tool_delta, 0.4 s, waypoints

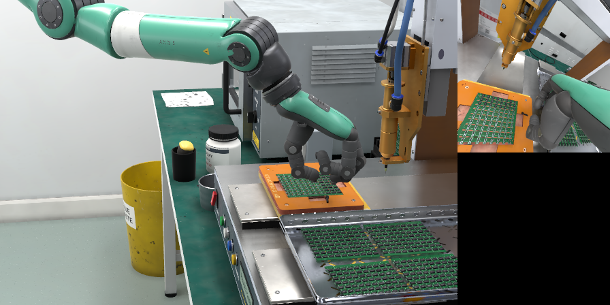R 161 502 1173, 0 100 0, 98 0 -21, 6, tips 24 40 133, 26 77 135, 9 54 93. Camera 702, 0 36 93, 100 0 0

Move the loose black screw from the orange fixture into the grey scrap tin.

R504509541500506516500t500499499i500500500m500500499
